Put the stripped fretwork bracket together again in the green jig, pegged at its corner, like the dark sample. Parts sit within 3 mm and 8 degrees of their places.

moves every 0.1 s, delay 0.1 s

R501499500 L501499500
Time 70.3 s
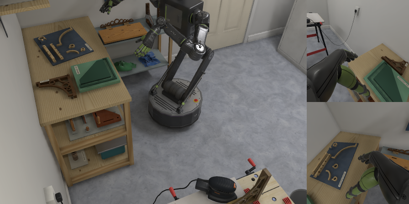C545 R409778780449566444440520578096t515488623i521606624m504606625r487607622l472604602e477734856 L475774650426566510503489599096t515512623i521394624m504394625r487393622l472396602e571769633

B502497502
B506490505
B512479511
B518469516
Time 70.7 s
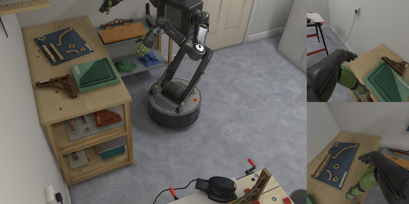C545 R406777779450566444440520577096t515488623i521606624m504606625r487607622l472604602e475734855 L475773649425566509502489599096t515512623i521394624m504394625r487393622l472396602e570769634

B523460521
B527453524
B530448527
L500500499 B533445529
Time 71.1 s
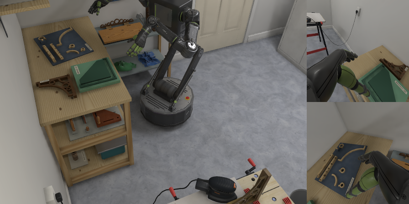C545 R384778775454566441435520573096t515488623i521606624m504606625r487607622l472604602e451734855 L460773650425566504495489599096t515512623i521394624m504394625r487393622l472396602e558769640

B534444530
B533445529
B531447528
B528452526
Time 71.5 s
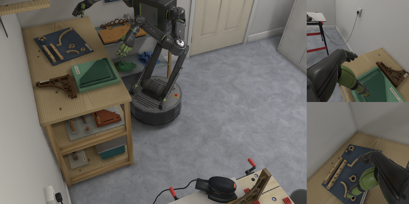C545 R355778765459566437429520567096t515488623i521606624m504606625r487607622l472604602e415734852 L442774648425566497487489598096t515512623i521394624m504394625r487393622l472396602e542769647

B524458522
B520466518
R504497500 B514476513
B508486507
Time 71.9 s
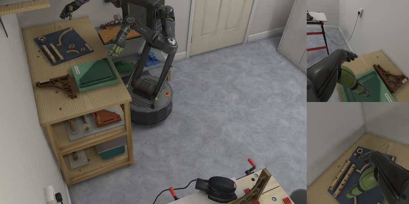C545 R336778757464566434424520562096t515488623i521606624m504606625r487607622l472604602e388734847 L430774646426566492480489597096t515512623i521394624m504394625r487393622l472396602e529769651

hold
hold
hold
hold
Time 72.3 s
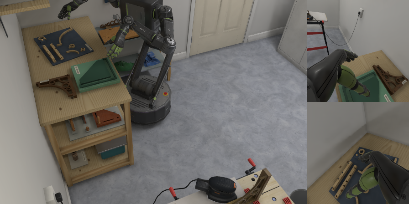C545 R335777756464566434424520562096t515488623i521606624m504606625r487607622l472604602e383734846 L430773645425566492480489597096t515512623i521394624m504394625r487393622l472396602e527769652

hold
hold
hold
hold
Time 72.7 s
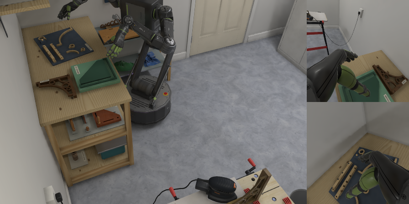C545 R334778756464566434424520562096t515488623i521606624m504606625r487607622l472604602e383734846 L429774645426566492480489597096t515512623i521394624m504394625r487393622l472396602e526769652

R502498500
hold
Ri501500500m501500500r500484501l500495502
Ri502500500r500456492l502471507
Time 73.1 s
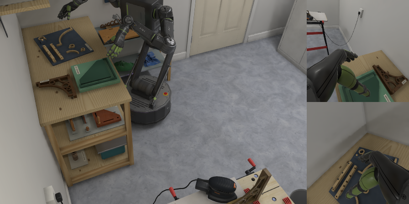C545 R334778756464566434424520562096t515488623i521606624m504606625r487606622l472604602e383734846 L429774645425566492480489597096t515512623i521394624m504394625r487393622l472396602e526769652

Rm502500500r502437465l506442492
Ri502500500r503451448l507441464
Rr502477456l505465455
Rl501491468
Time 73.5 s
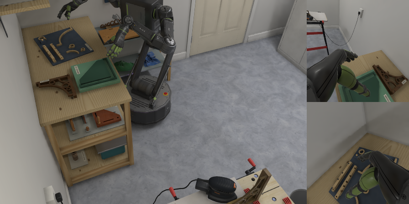C545 R334778757464566434424520562096t515488623i523605624m506606625r490540581l479540584e383734846 L429774645425566492480489597096t515512623i521394624m504394625r487393622l472396602e526769652

Rr500500495l500501486
Rr500500498
R502500499499500499500r500500498l501500496
R504502498498500497500
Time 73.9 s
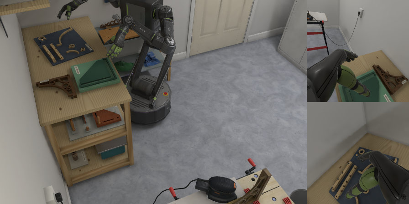C545 R334778756464566434424520562096t515488623i524605624m506606625r490540569l479539561e383734846 L429774645426566492480489597096t515512623i521394624m504394625r487393622l472396602e526769652

R506505495495500494500r500500498
R509507491491501491500
R512510488488502487500r500501499
R515511484484502483500
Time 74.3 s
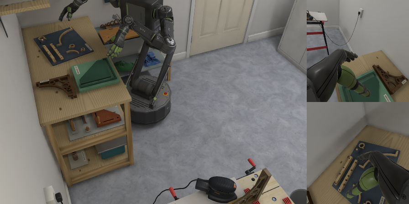C545 R337781753470563428428534560096t515488623i524605624m506606625r490540567l479539560e383735846 L429774645425566492480489597096t515512623i521394624m504394625r487393622l472396602e526769652

R519511481481503479500
R522509478478504475500
R523506475476506472500
R524501472473508469500
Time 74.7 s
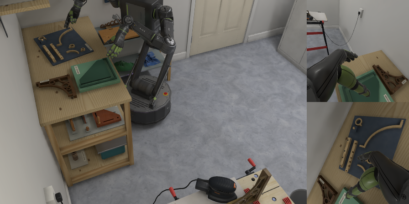C545 R345785744484546412449572547096t515488623i524605624m506606625r490540566l479539560e382738847 L429774645425566492480489597096t515512623i521394624m504394625r487393622l472396602e526769652

R523495470471510466500
R521489470470512462500e495515499
R516483471469514459500e495517499
R509477473468516457500e495515497
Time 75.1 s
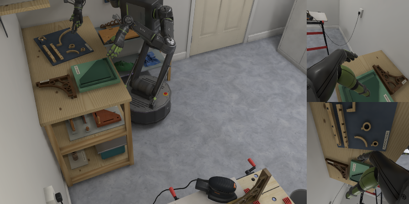C545 R354781730484512402501599512096t515488623i524605624m506606625r490540566l479539560e380744846 L429774645425566492480489597096t515512623i521394624m504394625r487393622l472396602e526769652

R502473476468518455500e495514497
R493470479469520452500e494514497
R484472483470521450500e493515496
R475476488472522450500e492514493
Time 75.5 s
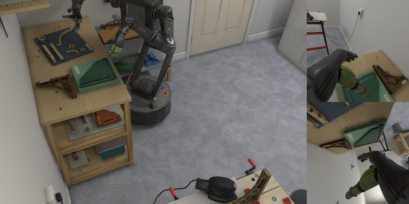C545 R351769721455488412559570460096t515488623i524605624m506606625r490540566l479539560e378750845 L429774645425566492480489597096t515512623i521394624m504394625r487393622l472396602e526769652

R468482494473524450500
R464490499475524451500
R461498503476525452500
R462506506478525453500
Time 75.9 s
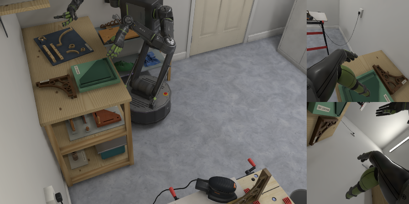C545 R335764720422504437563495422096t515488623i524605624m506606625r490540566l479539560e374755842 L429774645426566492480489597096t515512623i521394624m504394625r487393622l472396602e526769652

R463515510481525455500e493509493 Le500501500
R467522512483524457500e495510494
R472527514485524460500e494506493
R478530515488524464500e495504493
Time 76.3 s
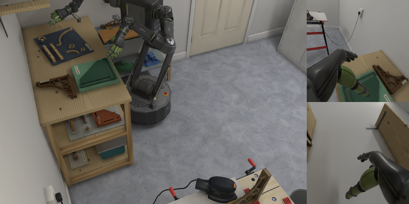C545 R319773725420545460510445417096t515488623i524605624m506606625r490540566l479539560e371758839 L429774645426566492480489597096t515512623i521394624m504394625r487393622l472396602e526770652

R484531515490522467500e495504493
R489529515492520471500e496503494
R493528514494519475500e495501493
R497525513496517478500e496502494
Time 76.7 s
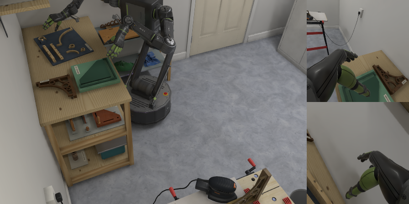C545 R312788732439575474457441431096t515488623i524605624m506606625r490540566l479539560e369760836 L429774645425566492480489597096t515512623i521394624m504394625r487393622l472396602e526769652

R500522511497514482500e497502495
R501516509498511486500e497500496
R502512507499509490500e498500497
R502508505500506493500
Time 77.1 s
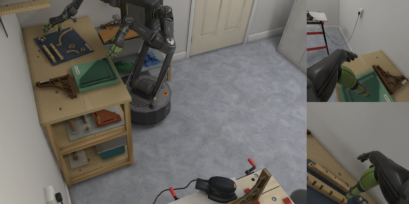C545 R312798737455587481431453445096t515488623i524605624m506606625r490540566l479539560e368760835 L429774645425566492480489597096t515512623i521394624m504394625r487393622l472396602e526769652

R502502502500503497500
R501499501
hold
hold
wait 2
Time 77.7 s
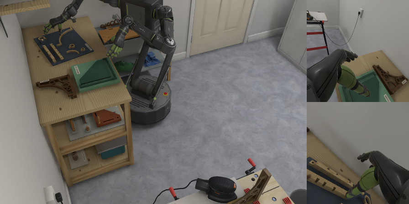C545 R313800738458589483427456448096t515488623i524605624m506606625r490540566l479539560e367760834 L429774645425566492480489597096t515512623i521394624m504394625r487393622l472396602e526770652

R502498501
R503497501
hold
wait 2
R499499498501500498500t500509501i500488501m500491500 L502497498500504498500
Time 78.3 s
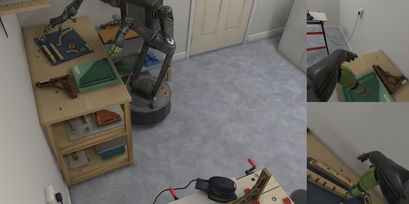C545 R313800738458589483427456448096t515488623i524605624m506606625r490540566l479539560e367761834 L429774645425566492480489597096t515512623i521394624m504394625r487393622l472396602e526770652

R497500496501500496500t500512501i500485501m500488500 L503496495500509495500
R494501494502500495500t500512501i500487500m500488500 L504495492500512493500
R493503493503500494500t500512500i500489500m500488500 L505494491499515492500
R492504492504500493500t500513500i500488500m500488500 L505492490498516492500
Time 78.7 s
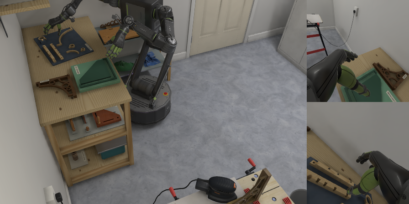C545 R311800736463592484425460447079t515499624i524591625m506595625r490540566l479539560e366760832 L430773644430571500490490599096t515512623i521394624m504394625r487393622l472396602e528768652

R491503492503500492500t500513500i500487500m500488500 L505492490498516492500
R491503492503500492500t500512500i500488500m500488500 L504492491498516491500
R491504492503500492500t500511500i500490500m500488500 L504493491497516491500
R491506492503500492500t500510500i500495500m500489500 L504493491496516492500e503490500
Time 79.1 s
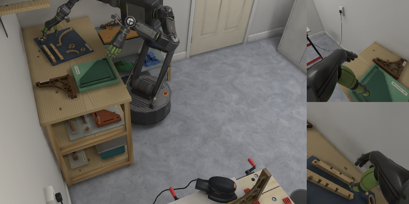C545 R307803733474596489421472446050t515513624i524577625m506581625r490540566l479539560e362758825 L431770640441580514513492599096t515512623i521394624m504394625r487393622l472396602e532764651

R491507491503500492500t500504500i500496500m500495500e491494481 L505493491496516492500e502489499
R492510491504500492500t500502500m500496500 L505493492496516493500
R492515492504500492500t500501500 L505495492495516492500
R492517493503500493500t501510498i499494499m500494498r500500498l500501498 L504491492494517493500
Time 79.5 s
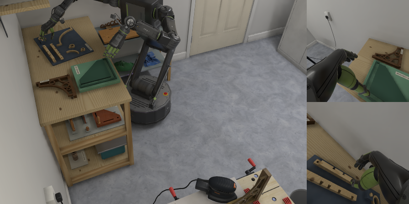C545 R303807729487599494418486444034t515521624i524570625m506571625r490540566l479539560e358755817 L433769636456587522536495593096t515512623i521394624m504394625r487393622l472396602e533760651

R492521494503500494500t500504499i500498499m500498499r500500499l500500499 L504494493494516493500
R494523494502500495500t500501500i500501500m500501500l500500501 L504494493494514495500
R496523495502500496500t499496501r500500501l500500501 L503495494495512496500
R498522498501500497500 L503495495496510496500
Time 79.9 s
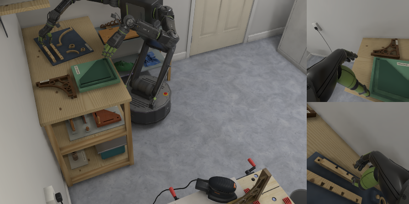C545 R300817726497600498417496444026t515527623i524567625m506568624r490540565l479539559e355755809 L435766633470593523556498583096t515512623i521394624m504394625r487393622l472396602e531757651

R499519499 L503495496496509497500
R500515500500500500500 L503497498497506498500
R501510500500500500500
R501504500
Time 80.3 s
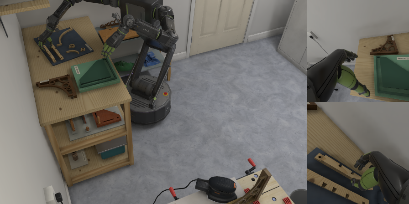C545 R299826725500600500417500444031t515524624i524570625m506570625r490540566l479539560e354757805 L436765631477595521567499575096t515512623i521394624m504394625r487393622l472396602e529756651

hold
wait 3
L502499501
L503498501
hold
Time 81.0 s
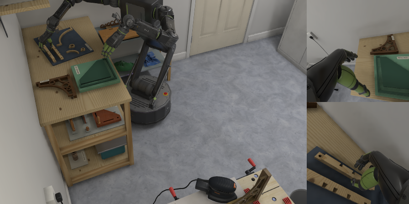C545 R299827725500600500417500444031t515524624i524570625m506570625r490540566l479539560e354757804 L436765631478595521567499575096t515512623i521394624m504394625r487393622l472396602e529756651

hold
hold
R501503500
R501507500
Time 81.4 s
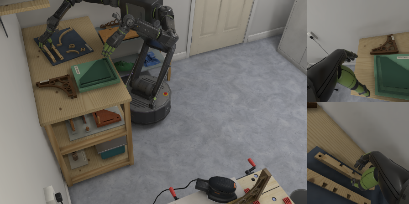C545 R299827725500600500417500444031t515524624i524570625m506570625r490540566l479539560e354757804 L436765631478595521567499575096t515512623i521394624m504394625r487393622l472396602e529756651

R501509500e498499494
R501507500
R501506499
R502506500
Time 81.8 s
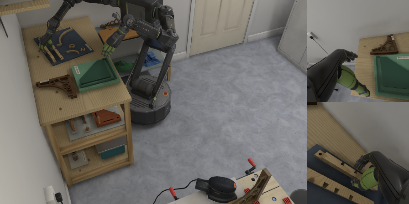C545 R299831725500600500417500444031t515524624i524570625m506570625r490540566l479539560e354757803 L436765631478595521567499575096t515512623i521394624m504394625r487393622l472396602e530755651

hold
R501500501
hold
hold
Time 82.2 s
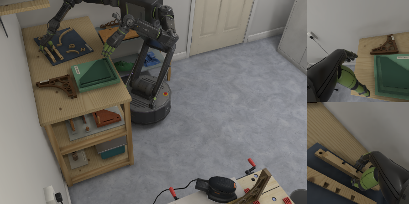C545 R299833725500600500417500444031t515524624i524570625m506570625r490540566l479539560e353757802 L436765631478595521567499575096t515512623i521394624m504394625r487393622l472396602e530755651

Rt500506500i500495500m500496500
hold
Ri500495500m500495500
Rt500504500i500495500m500495500
Rt500499500i500499500m501500500
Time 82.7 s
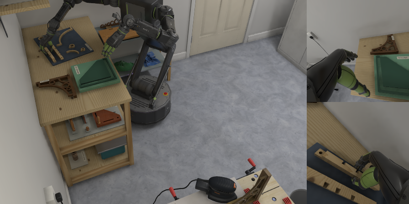C545 R299833725500600500417500444021t515529624i524565625m506566625r490540566l479539560e353757802 L436765631478595521567499575096t515512623i521394624m504394625r487393622l472396602e530755651

Rt501509498i499496499m500496499r500500499l500500499
Rt502520493i498491497m500492496r500500497l500500497
Rt503529488i498486495m499487494l501500497
Rt503525490r500500497
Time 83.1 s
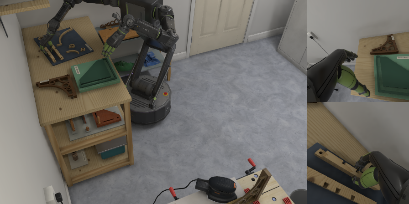C545 R299833725500600500417500444016t515532624i523563625m506563625r490540565l478539559e353757802 L436765631478595521567499575096t515512623i521394624m504394625r487393622l472396602e530755651

Ri498485495m499488495r500500497l501501498
Rt502523491i498486495l501501498
Rt502522492m500489496r500500497l500500498
Rt502520493i499488496m500490496r500500497l500500498
R501497500t502517494i499490497m500492497l500500498
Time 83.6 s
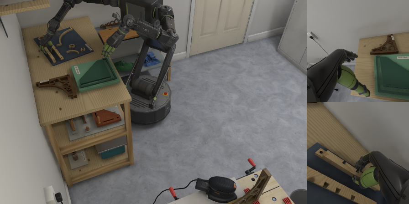C545 R299833725500600500417500444014t515533624i523562625m506563625r490540560l479540555e353757802 L436765631478595521567499575096t515512623i521394624m504394625r487393622l472396602e530755651

R501491500t501516495r500501497l500501498 L503498499498504499500
R502482500t501514495i499492497m499493497l500501498 L505496497496510498500
R506471497t501513496m499494498 L507494496495514497500
R512464492i499493498r500501499l500501499 L508494495494515497500
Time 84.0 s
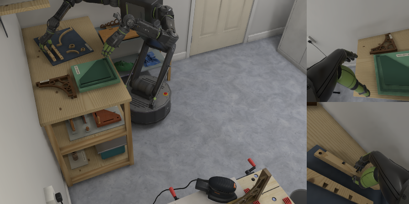C545 R299828725500600500417500444015t515532624i524562625m506563625r490541557l478541552e354757803 L437764630482596520573500568096t515512623i521394624m504394625r487393622l472396602e529755651

R523465483500501500500t501514496l500501499 L507494494494516497500
R534471476500502500500t502516495i499492498m500493497r500501499 L507494494493516497500
R542481471500502500500i499490497m500492497r499501499e498491485 L507494494493516498500
R545488470500503500500 L507494494493516499500
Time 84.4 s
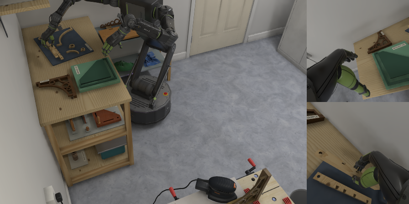C545 R310815717500600499416499445015t515532624i524562625m506563625r490542556l478542551e354754804 L440762627490599513587502548096t515512623i521394624m504394625r487393622l472396602e528753651

R547491471500503501500t501515495i498491497r499501500 L507494494493517499500
R548493472500502501500t501514496i498492498m499493498 L506493494493517500500
R549495474500502500500t501513496r500501500 L506494494492516500500e498495500
R550496475500502500500i499493498m500494498 L506495493492516501500e499495500
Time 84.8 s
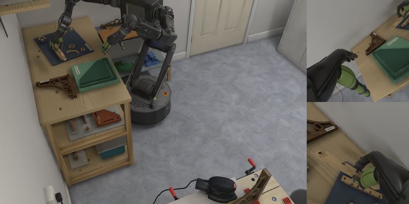C545 R330812704499600499414498449015t515532624i523562625m506563625r489543556l478542551e353751795 L442760623494600505597505525096t515512623i521394624m504394625r487393622l472396602e527753651

R550496477500502500500t501512497e501492465 L506494493492516502500
R551497478500502500500t501511497i499494498m500495498e502493465 L506495493492516502500
R552497479500502500500t501510497m499496498e504494462 L505494493491515502500
R552499481500502500500t501509497i499495498e507495459 L505495493491515502500
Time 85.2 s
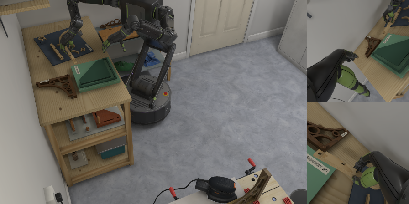C545 R351811694498600499413498452015t515531624i523562625m507562625r490543556l478542551e353748781 L444758620491599495600509500096t515512623i521394624m504394625r487393622l472396602e527751651

R552499482500503500500t501509498i500496499 L504495493491515503500
R552501484i500495499 L504495493491515504500
R553501485500502500500t502514496i499493498m500495498 L504494493491515504500
R553502486500502500500e519499454 L503495493491514504500
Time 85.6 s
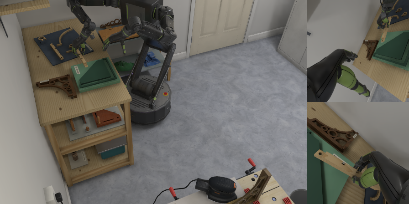C545 R373812686498600499411498455016t515531624i524562626m506562625r490543556l478542551e356747764 L445756616484597484596512476096t515512623i521394624m504394625r487393622l472396602e526751651

R554503487500502500500t502512496i499494498e522500454 L502495493490514505500
R553503489500502500500t501511497m500496498e525502456 L502495493490514505500
R553504490500502500500t501510497e529505457 L502496494491511505500
R553506491500502500500e531506459 L502496497493509504500
